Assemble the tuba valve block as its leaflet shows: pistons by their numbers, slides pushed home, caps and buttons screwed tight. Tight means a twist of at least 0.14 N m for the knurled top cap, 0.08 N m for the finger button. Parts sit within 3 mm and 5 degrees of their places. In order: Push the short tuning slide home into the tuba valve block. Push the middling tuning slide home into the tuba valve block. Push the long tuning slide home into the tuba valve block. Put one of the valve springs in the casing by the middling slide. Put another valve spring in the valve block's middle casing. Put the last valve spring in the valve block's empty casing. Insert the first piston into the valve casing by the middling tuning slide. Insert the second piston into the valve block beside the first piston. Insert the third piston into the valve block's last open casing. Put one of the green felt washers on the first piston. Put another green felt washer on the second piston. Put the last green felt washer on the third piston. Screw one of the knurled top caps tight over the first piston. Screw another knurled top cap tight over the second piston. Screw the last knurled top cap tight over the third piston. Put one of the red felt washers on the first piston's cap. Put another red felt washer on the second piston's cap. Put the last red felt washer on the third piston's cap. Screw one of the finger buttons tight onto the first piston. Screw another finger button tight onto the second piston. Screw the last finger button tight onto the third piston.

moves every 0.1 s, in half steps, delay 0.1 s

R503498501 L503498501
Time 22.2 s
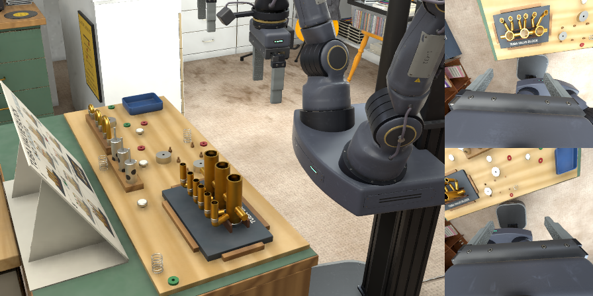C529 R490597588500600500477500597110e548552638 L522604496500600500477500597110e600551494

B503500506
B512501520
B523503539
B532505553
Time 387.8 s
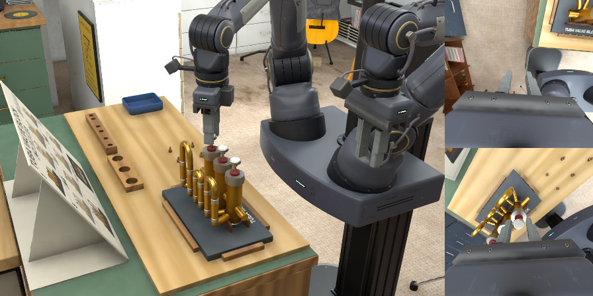C529 R495637507500600500516500599031e535555569 L565618453500600500456500590029e633561491

R501498502500390500500
R500498504500388500500
R502500504500390500500
R502500504500392500500
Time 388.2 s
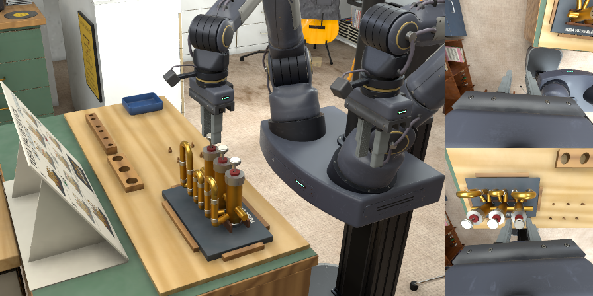C529 R495637507500600500440500580031e529554573 L565618452500600500456500590029e633561491

R501498502500388500500
R502498504500390500500e476502511
R502498504500390500500
R502498504500390500500
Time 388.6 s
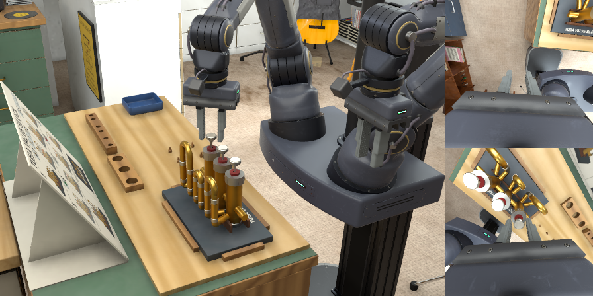C529 R495637507500600500401500513031e523555576 L565618452500600500456500590029e633561491

R501498502500390500500
R501500502500390500500
R502500504500390500500
R500498504500390500500
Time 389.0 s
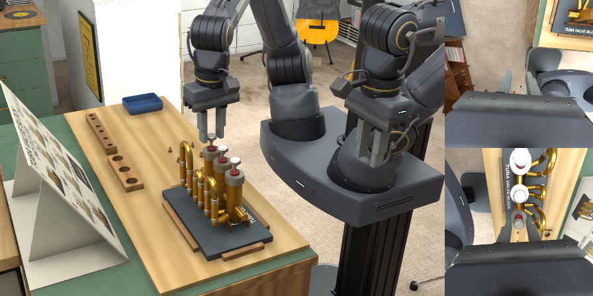C529 R495637507500600500422500438031e518556578 L565618453500600500456500590029e633561491

R500498504500388500500
R501500502500388500500e479506507
R501500502500392500500
R502498504500404500500
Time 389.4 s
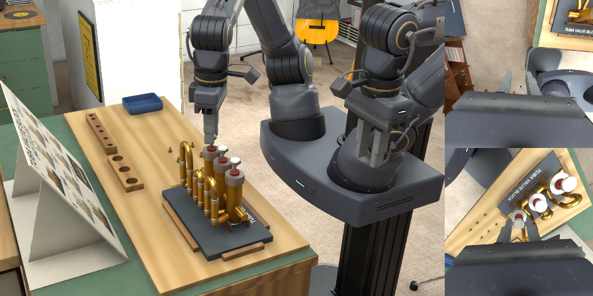C529 R495637507500600500491500400031e512558580 L565618453500600500456500590029e633561491

R502498504500420500500
R502498504500446500500
R501498502499466498486
R501498502500484500500
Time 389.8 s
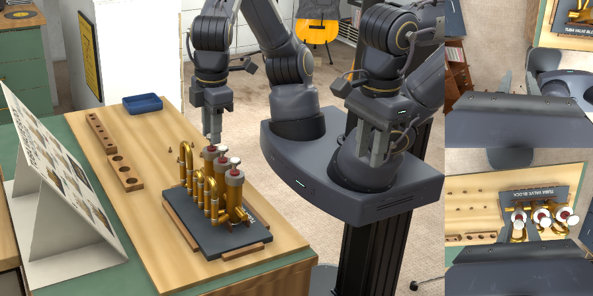C529 R495637507500600500547501412031e509559581 L565618453500600500456500590029e633561491

hold
R502500504498500501500
hold
hold
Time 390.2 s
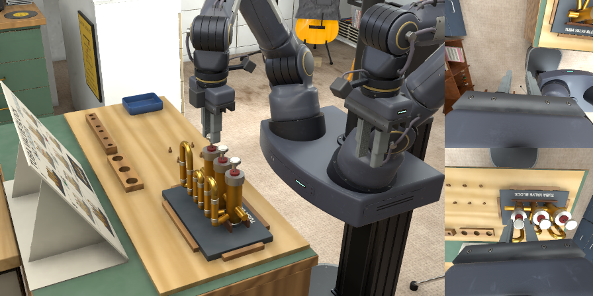C529 R495637507500600500554500416023e508559582 L565618452500600500456500590029e633561491

R501500502500506500500
R501500502500538500500
R501500502500576500500
R502500504500600500500
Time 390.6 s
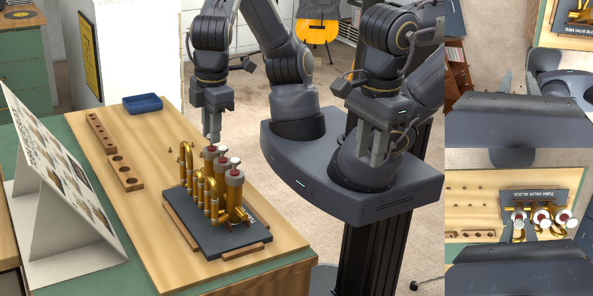C529 R495637507500600500545500411023e509559582 L565618453500600500456500590029e633561491

R502500504500608500500
R502500504500612500500
R501500502500610500500e532492488
R501500502500612500500
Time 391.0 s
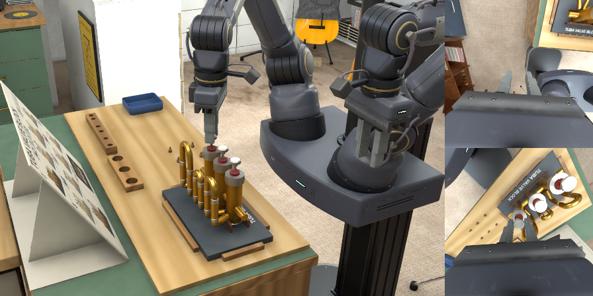C529 R495637507500600500471500404023e513557580 L565618453500600500456500590029e633561491

R501500502500612500500
R501500502500612500500
R501500502500612500500
R501500502500612500500
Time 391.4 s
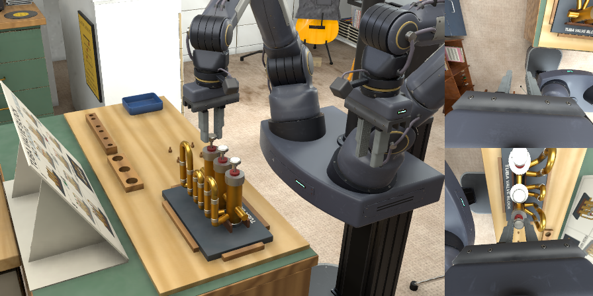C529 R495637507500600500410500456023e519556578 L565618453500600500456500590029e633561491

R502500504500614500500
R502500504500612500500
R502500504500612500500e534496483
R501500502500610500500
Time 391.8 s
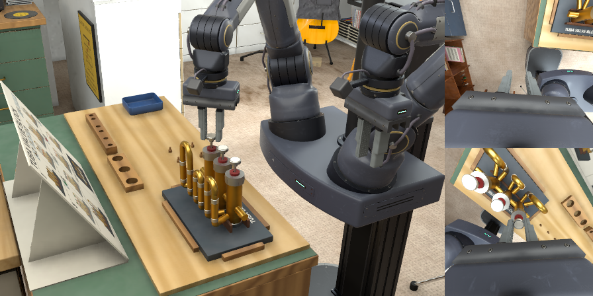C529 R495637507500600500406500535023e525555575 L565618453500600500456500590029e633561491

R501500502500610500500
R501498502500610500500
R501498502500610500500
R502498504500610500500
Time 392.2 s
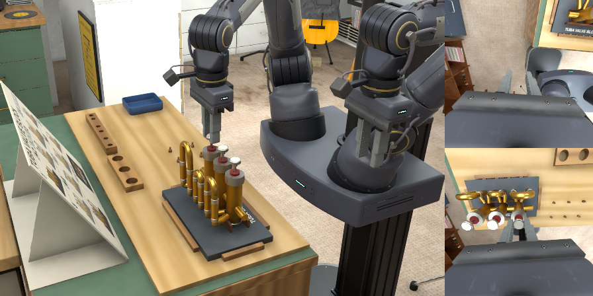C529 R495637507500600500461500592023e531554572 L565618453500600500456500590029e633561491

R502498504500612500500
R502500504498612501500
R501498502500610500500e538508477
R501498502500606500500
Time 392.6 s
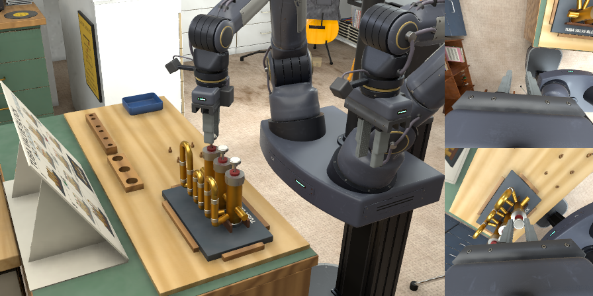C529 R495637507500600500540500592023e538555568 L565618452500600500456500590029e633561491

R501498502500592500500
R502498504498556501500
R502498504498522501500
hold
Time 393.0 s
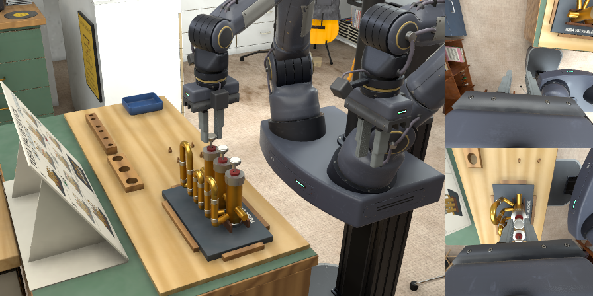C529 R495637507500600500586500550023e544557564 L565618452500600500456500590029e633561491

hold
R501498502500500500510
R501498502500500500508
hold
hold
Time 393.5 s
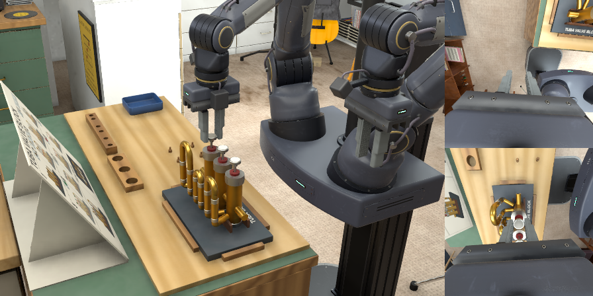C529 R495637507500600500587500549031e544557564 L565618453500600500456500590029e633561491

R502500504500492500500
R502500504500458500500
R502498504500420500500
R499498503500396500500
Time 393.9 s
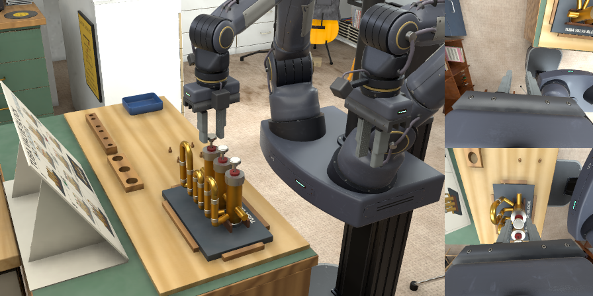C529 R495637507500600500580500559031e543556565 L565618453500600500456500590029e633561491

R499498503500392500500
R499498503500390500500
R501498502500388500500
R501498502500388500500e473498514
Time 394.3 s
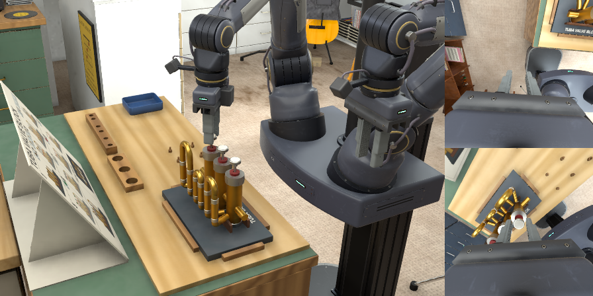C529 R495637507500600500517500599031e536555570 L565618453500600500456500590029e633561491

R502498504500388500500
R502500504500392500500
R502500504500390500500
R502498504500388500500
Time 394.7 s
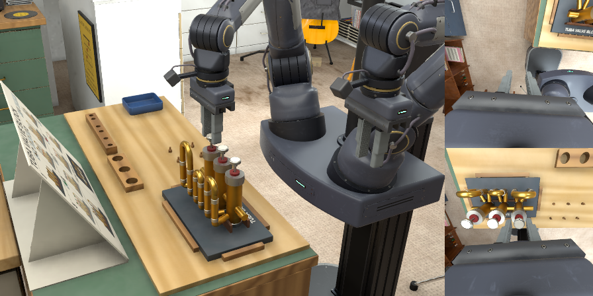C529 R495637507500600500441500580031e530554573 L565618452500600500456500590029e633561491

R501498502500388500500
R499498503500388500500
R501498502500388500500
R502498504500392500500
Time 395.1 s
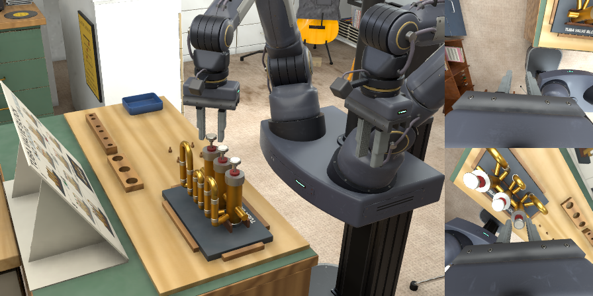C529 R495637507500600500401500512031e523555576 L565618452500600500456500590029e633561491

R502500504500390500500e480504509
R502500504500390500500
R502498504500390500500
R502498504500390500500
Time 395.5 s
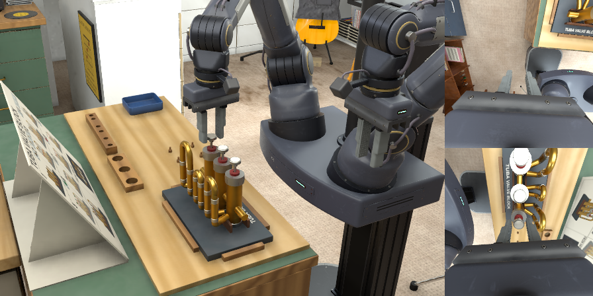C529 R495637507500600500422500437031e518556578 L565618453500600500456500590029e633561491

R501498502500390500500
R501500502500390500500
R501500502500394500500
R502500504500402500500
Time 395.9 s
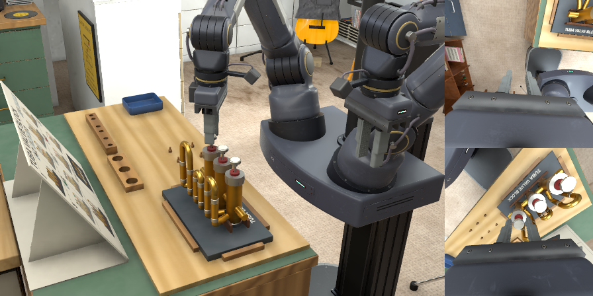C529 R495637507500600500490500400031e512558580 L565618453500600500456500590029e633561491

R502498504500416500500
R502498504500444500500
R501498502498468501486
R501498502498484501500
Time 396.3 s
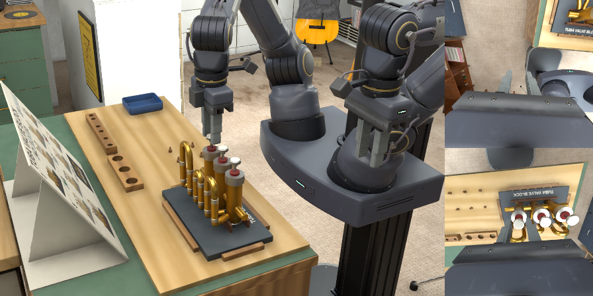C529 R495637507500600501548501412031e508559581 L565618453500600500456500590029e633561491

hold
hold
hold
hold
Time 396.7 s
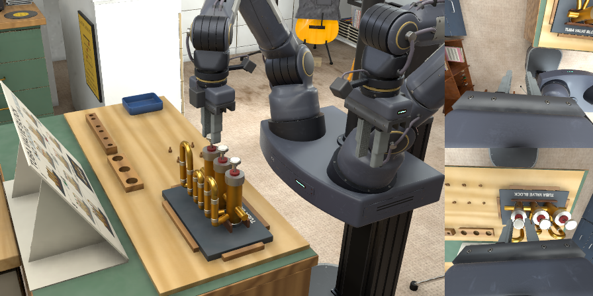C529 R495637507500600500554500416023e508559582 L565618453500600500456500590029e633561491

R502498504500508500500
R502500504500540500500
R502500504499574498500e523490492
R502500504500598500500
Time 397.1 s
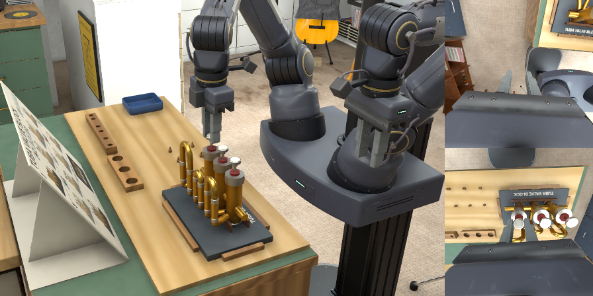C529 R495637507500600500544500410023e508559582 L565618453500600500456500590029e633561491

R502500504500608500500
R502500504500612500500
R501500502500612500500
R501500502500612500500
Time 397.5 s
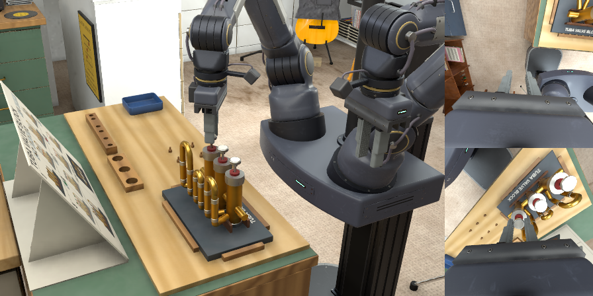C529 R495637507500600500471500404023e514557580 L565618453500600500456500590029e633561491

R501498502500612500500
R501498502500612500500
R503498501500614500500
R503498501500612500500
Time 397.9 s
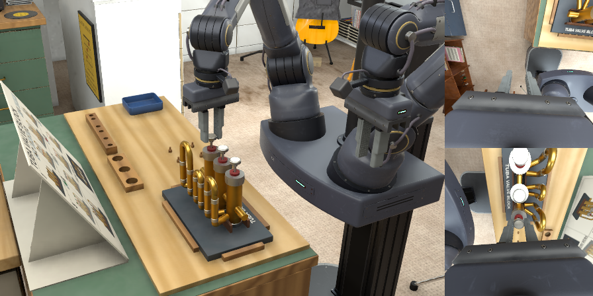C529 R495637507500600500411500455023e519556578 L565618453500600500456500590029e633561491

R502498504500612500500e533494485
R502498504498610501500
R501498502498614501500
R501498502500610500500
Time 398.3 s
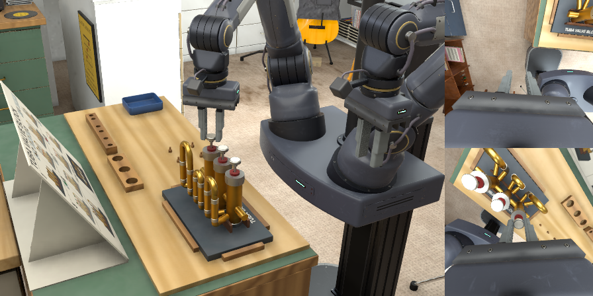C529 R495637507500600500406500535023e526554575 L565618452500600500456500590029e633561491

R501498502500610500500
R501498502498614501500
R502498504498612501500
R502498504500612500500
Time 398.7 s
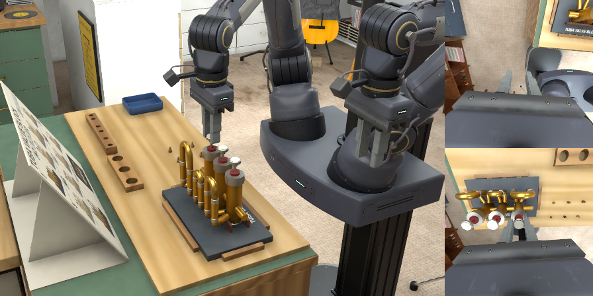C529 R495637507500600500461500592023e531554572 L565618452500600500456500590029e633561491

R501498502500612500500e536506477
R501498502500612500500
R501498502498610501500
R502498504498604501500
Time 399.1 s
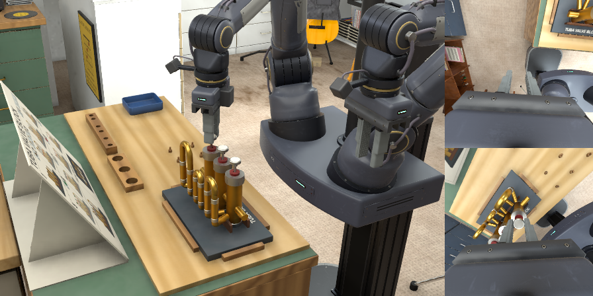C529 R495637507500600500540500592023e538555568 L565618452500600500456500590029e633561491

R502498504500594500500
R502498504500560500500
hold
hold
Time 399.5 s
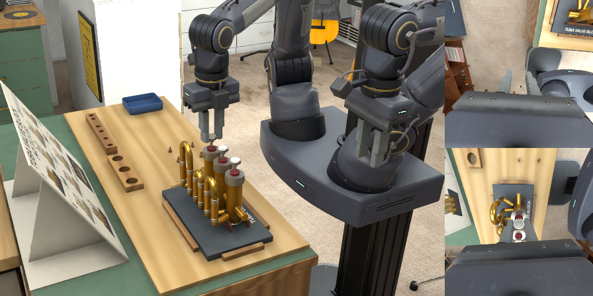C529 R495637507500600500586500551023e543557564 L565618452500600500456500590029e633561491

R501498502500500500500
hold
hold
R501498502500500500510
R501498502500500500508
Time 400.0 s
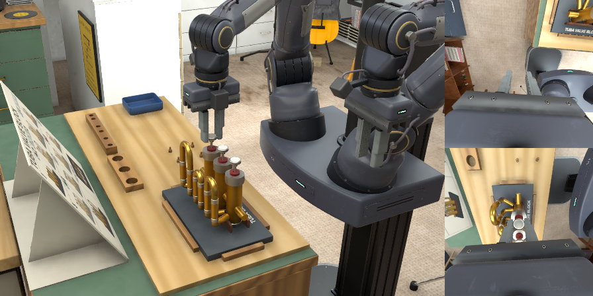C529 R495637507500600500587500549023e543557564 L565618453500600500456500590029e633561491

hold
hold
hold
R500500504
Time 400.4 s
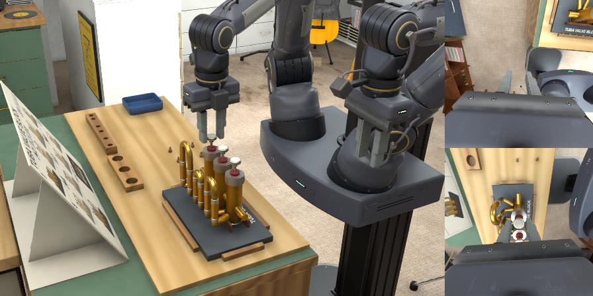C529 R495637506500600500587500549031e543557564 L565618453500600500456500590029e633561491

R500500504500492500500
R502498504500458500500
R502498504500420500500
R500498504500398500500
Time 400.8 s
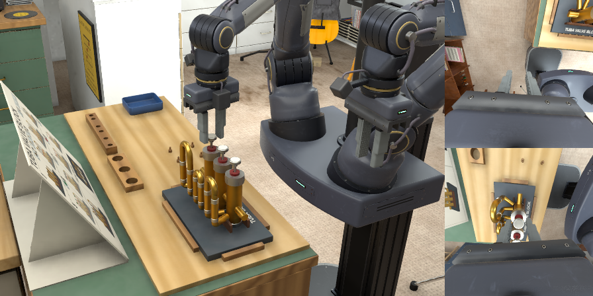C529 R495637507500600500576500565031e542556565 L565618453500600500456500590029e633561491

R499498503500390500500e471494519
R501498502499388498500
R501500502499390498500
R501498502500390500500
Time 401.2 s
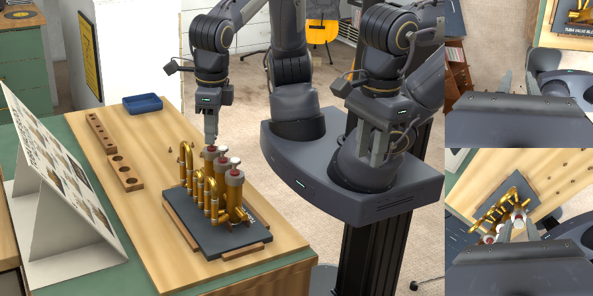C529 R495637507500600500506500600031e536555569 L565618453500600500456500590029e633561491

R502498504498392501500
R502498504500390500500
R500498504500388500500e475500513
R501498502500390500500
